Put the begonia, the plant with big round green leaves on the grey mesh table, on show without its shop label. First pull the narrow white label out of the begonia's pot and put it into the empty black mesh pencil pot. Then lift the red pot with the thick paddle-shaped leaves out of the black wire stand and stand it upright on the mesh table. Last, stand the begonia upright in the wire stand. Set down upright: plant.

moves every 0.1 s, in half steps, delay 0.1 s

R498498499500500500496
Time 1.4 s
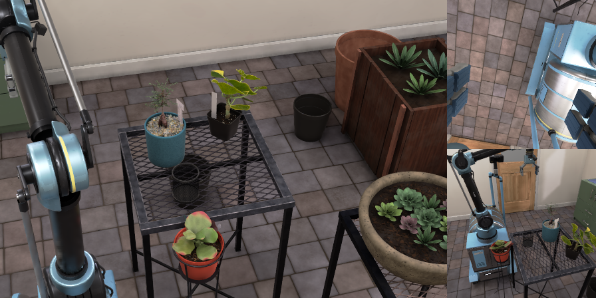C541 R369750599499600500526500404120

R508500507498502499500
R524500518498506496490
R549500535497510495500
R571498549498514493491
R588500560497516492500
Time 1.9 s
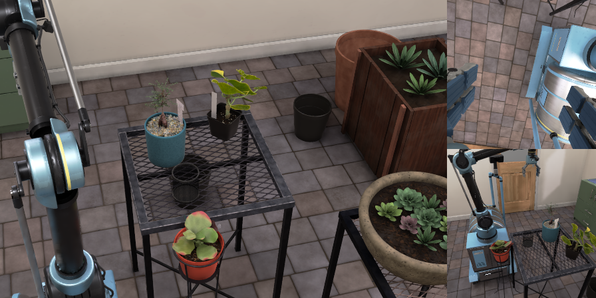C541 R376750604502600498522498402106

R594500563496518489491
R597500566495520488500
R598498564498520487491
R598498567498518487500
R600498565498518487491
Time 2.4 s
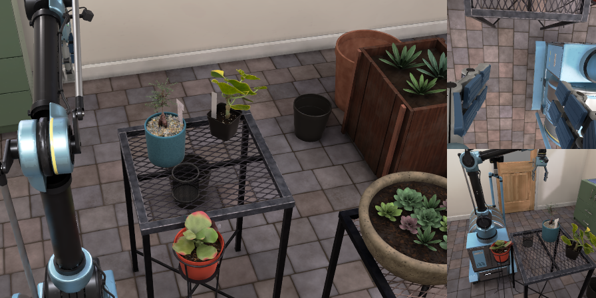C541 R403750622509599494504493400083

R598498567498518487500
R597498566499518486491
R597498566499518486500
R597498566499518486491
R598500567499518486500
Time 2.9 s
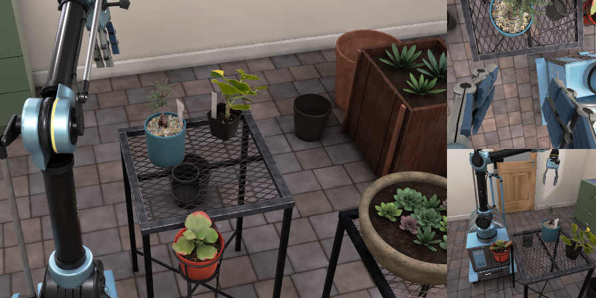C541 R428750638517598489487492401058

R598502567499518486492
R598510567499518486500
R595520564499518486493
R589536562501518487500
R585550558501516487494
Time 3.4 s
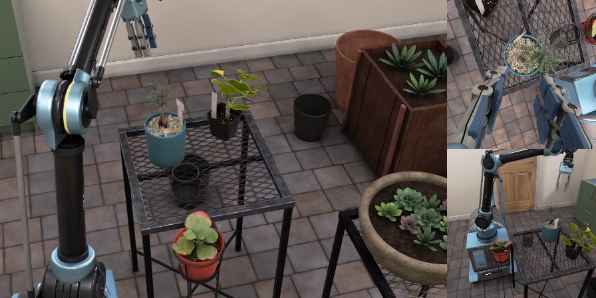C541 R453755655525596485471492405043

R579564555501514487500
R574574551501512487494
R571580549502512489500
R570582548502512489494
R571582549502512489500
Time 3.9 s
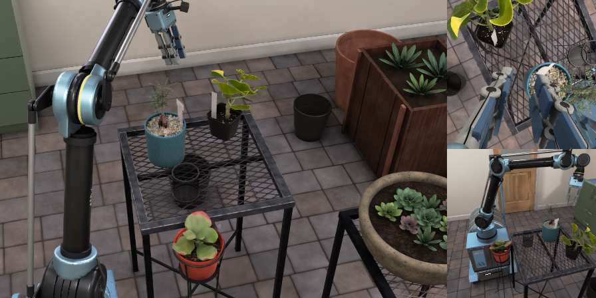C541 R473773668532593482459496409024

R569580549501512490496
R565580544501512490500
R560582531501510493500
R547574517502506494500
R533558502
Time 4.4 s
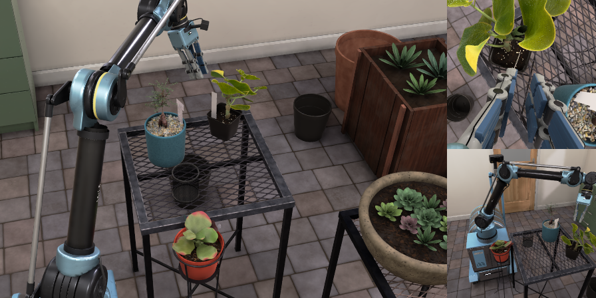C541 R488792677536591479451499413020

R514534496
R505514497
hold
hold
hold
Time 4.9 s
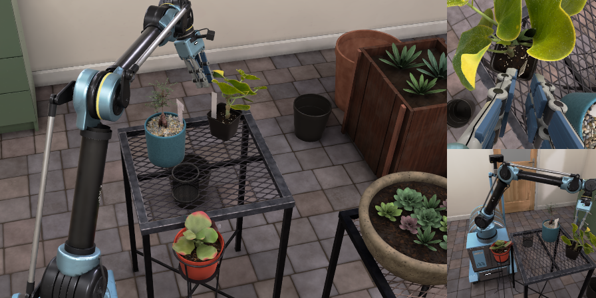C541 R492799676537591479451500413020

hold
hold
R496496499
R493496499
hold
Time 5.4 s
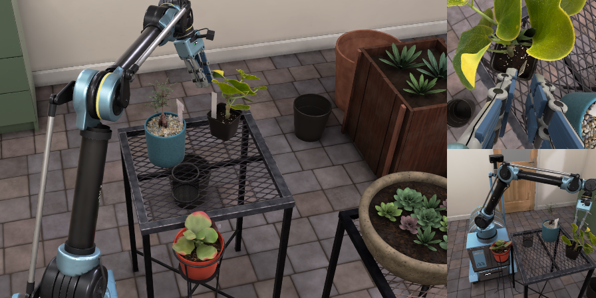C541 R491799676537591479451500413020

R497498500
hold
hold
R507514495500506500500
R517532493500510500500
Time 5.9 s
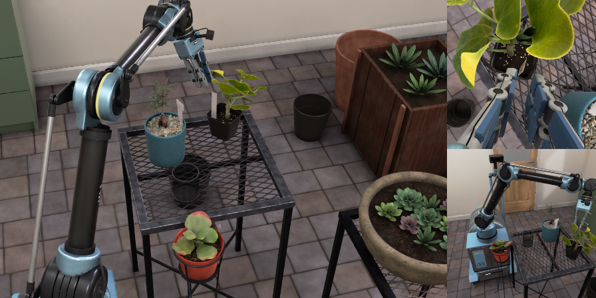C541 R491799676537591479451500413020

R525544490500510500500
R523544488500508500500
R519542490
R512536492
R505520494
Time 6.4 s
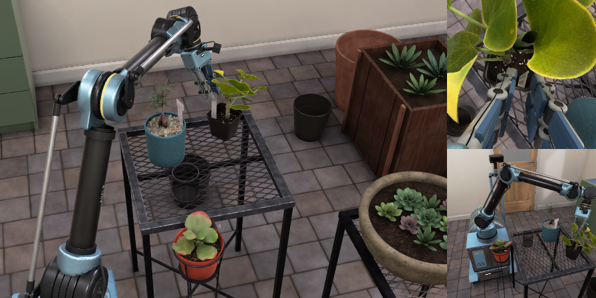C541 R497811674535591477445500416020

R503506497
hold
R498498499500500500480
hold
hold
